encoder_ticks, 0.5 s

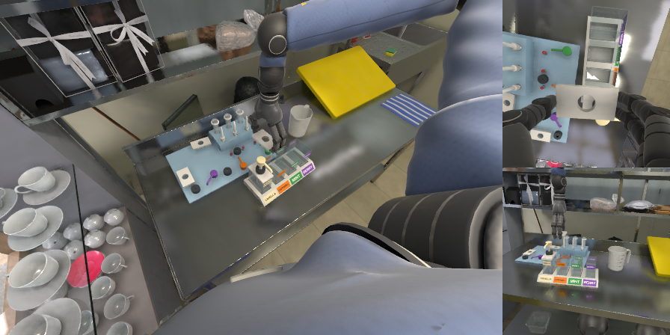R joints 114 54 -119 127 -74 5 -36, 604 -306 262, 1 1 -100, -96 -28 -1, 100, tips 0 -61 177, 15 61 178, -15 61 178. Torso joints 850. Head -24 53. Camera 124 -37 807, 55 -24 -80, -40 -92 0
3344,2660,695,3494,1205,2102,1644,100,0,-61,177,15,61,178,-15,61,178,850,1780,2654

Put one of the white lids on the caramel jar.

3289,2714,655,3512,1237,2017,1623,85,0,-55,177,15,55,178,-15,55,179,849,1780,2653
